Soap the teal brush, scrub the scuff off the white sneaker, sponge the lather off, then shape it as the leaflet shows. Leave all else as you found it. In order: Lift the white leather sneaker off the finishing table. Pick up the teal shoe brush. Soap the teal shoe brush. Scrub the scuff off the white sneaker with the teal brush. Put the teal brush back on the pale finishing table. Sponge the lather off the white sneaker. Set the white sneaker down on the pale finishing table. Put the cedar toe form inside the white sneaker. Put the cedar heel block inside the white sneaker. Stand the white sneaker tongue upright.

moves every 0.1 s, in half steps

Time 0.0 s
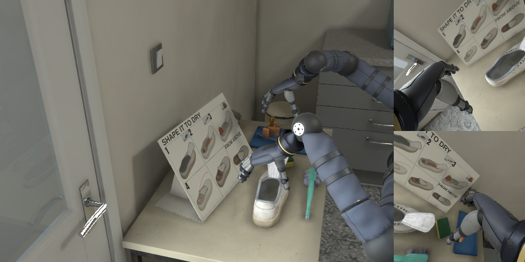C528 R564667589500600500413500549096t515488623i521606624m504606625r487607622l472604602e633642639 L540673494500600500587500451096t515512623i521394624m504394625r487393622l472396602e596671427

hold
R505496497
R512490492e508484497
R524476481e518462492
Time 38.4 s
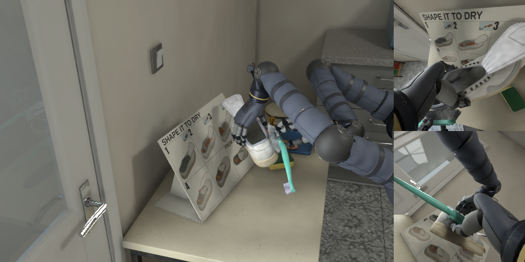C528 R558664537412547505453414481038t516520624i524572626m506572625r490543556l478541551e603641617 L538670557534592521590462521081t515498625i522397625m504406626r488406621l473405607e580639483

R499508467
R500510457e490502454
R500508460e493500454
R501504474
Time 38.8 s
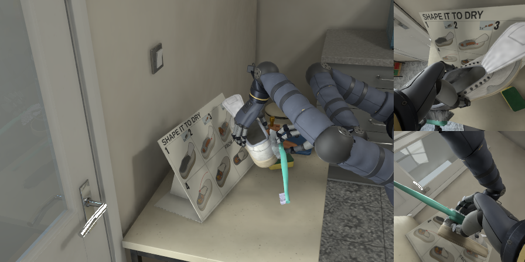C528 R557666529412547506453414481038t515520624i524572626m506573625r490543556l478541551e601642608 L538670557534592521590462521079t515498625i521400626m504406626r487406621l473405607e580639483

R501500493
R500496518
R501492533
R509488526
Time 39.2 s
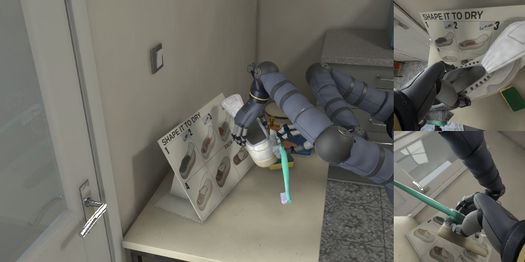C528 R558666530412547506453414481038t515520624i524572626m506573625r490543556l478541551e601642610 L538669557534592522590462521079t517497625i521400626m504406626r488406621l473405607e580639483

R521484513
R536474510 Li498511502r500504501
R544458520e520470520 Lr500502501
R540446543e531466546
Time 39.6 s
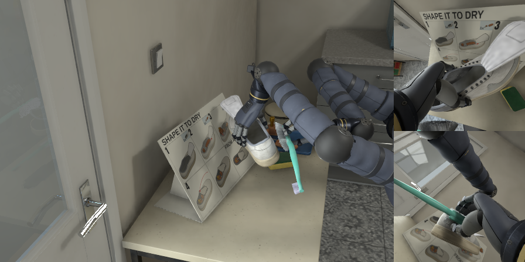C528 R563662534412547506453414481038t515520624i524572626m506573625r490543556l478541551e604638614 L538669557534592521590462522079t518498625i520401626m504407626r487407622l473405607e580639483

R533436563e540472572 Lt500459493i500510502r500505500
R526438568e545480579
R518446561e543486572
R513460543e532492552 Lt499459493
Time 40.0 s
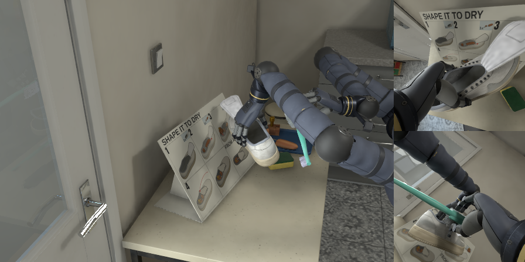C528 R570649547412547506453414481038t515520624i524572626m506573625r490543556l478541551e613634630 L538669557534592521590462522078t518497625i520401626m504406626r487407622l473405607e580639483

R509474524e520494531
R505488510
Lt498459493r501506500
hold
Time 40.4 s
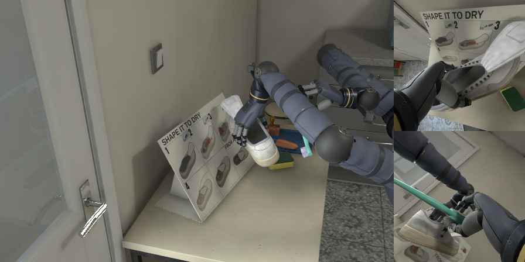C528 R571644552412547506453414481038t515520624i524572626m506573625r490543556l478541551e616633634 L538669557534592521590462522079t517497625i520401626m504406626r487407622l473405607e580639483

hold
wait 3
R502500501
Lt498459493i500510502
hold
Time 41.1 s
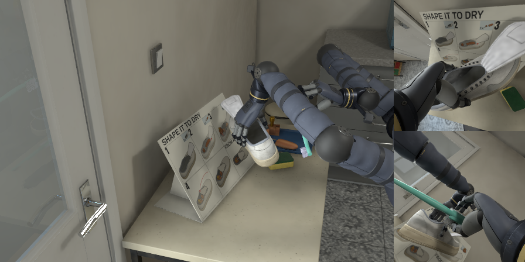C528 R571644552412547506453414481038t515520624i524572626m506573625r490543556l478541551e616633634 L538669557534592521590462522079t516497625i521401626m504406626r487406622l473405607e580639483

hold
R503506503500500497500
R506514508498502490500
R512524516496502480500
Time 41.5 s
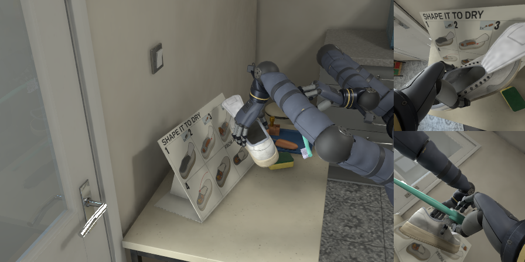C528 R572646553413550506450415482038t515520624i524572626m506573625r490543556l478541551e616634634 L538669557534592521590462522079t515497625i521402626m504406626r487406622l473405607e580639483

R516534524496504475500
R519544530495506469500
R520550528493506465500e504514520
R519552527492508464500
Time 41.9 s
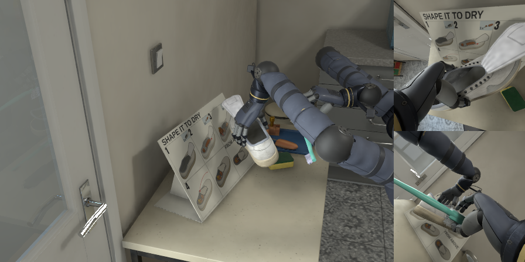C528 R575655558425565506434426487038t515520624i524572626m506573625r490543556l478541551e616637639 L538669557534592521590462522079t515497625i521402626m504406626r487406622l473405607e580639483

R519554524493510465500
R518556521495510463500e508500512
R517560520495510463500e514494512
R518562519493512465500e502508507
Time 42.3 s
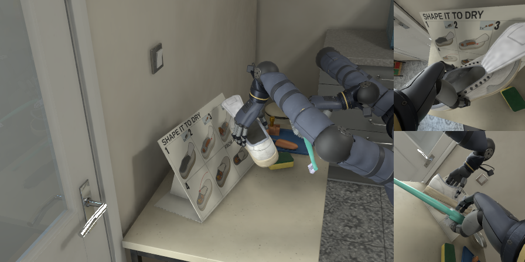C528 R580669563448585507414448496038t515520624i524572626m506573625r490543556l478541551e617638642 L538669557534592521590462522079t515497625i521402626m504406626r487406622l473405607e580639483

R520566517492514467500e499508504
R521570516492516467500e502500501
R525572514494516468500e493510499
R528578511492518469500e481526497 Lt501459494r500507501
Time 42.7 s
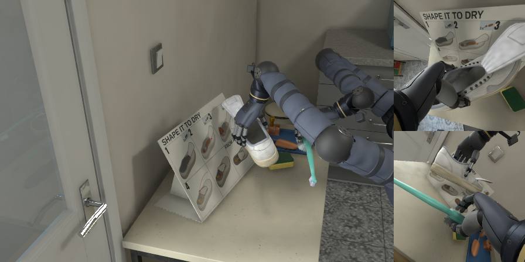C528 R586685567472596506405471509038t515520624i524572626m506573625r490543556l478541551e617641642 L538669557534592521590462522079t515497625i521402626m504406626r487406622l473405607e580639483

R528584511491518468500e477538499
R525586508489520470500e476544500
R522584508490520475500e477546499
R514574505492514482500e482544500
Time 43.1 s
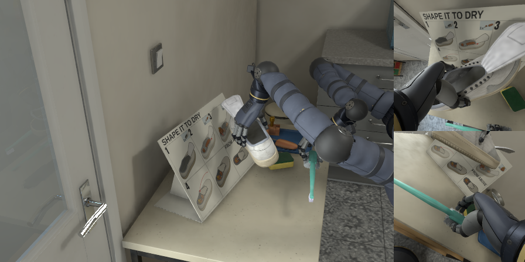C528 R592704569494600501403494525038t515520624i524572626m506573625r490543556l478541551e612650642 L538670557534592521590462522079t515497625i521402626m504406626r487406622l473405607e580639483

R507562501495510488500
R504554498
R501546498t504535488
R501536498
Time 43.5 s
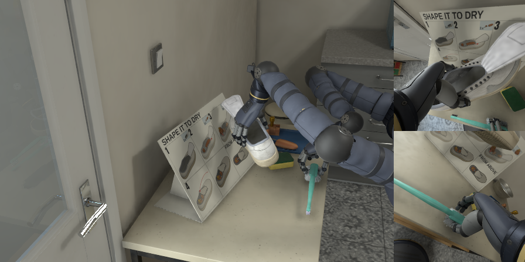C528 R593717569499600498404500529038t515520624i524572626m506573625r490543556l478541551e608657641 L538669557534592521590462522079t515497625i521402626m504406626r487406622l473405607e580639483

R501524498t503527493i499486497m499488497
R501512498t501509498i500495499m500496499
Rt500499500i500501500m500501500
Rt500498500i500502500m500502500
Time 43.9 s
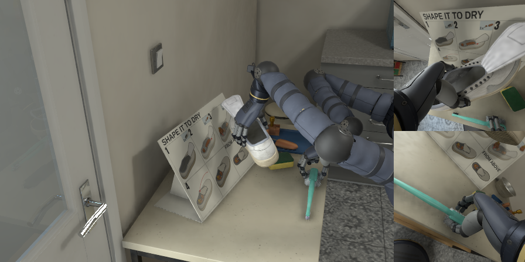C528 R593720569499600498404500529040t516518624i524573626m506573625r490543556l478541551e607660641 L538669557534592521590462522079t515497625i521402626m504406626r487406622l473405607e580639483

Rt500497500i500503500m500503500
Rt500497500i500504500m500504500
Rt500494500i500506500m500507500r500498504l500500503
Rt500496500i500504500m500504500r500499503l500499503
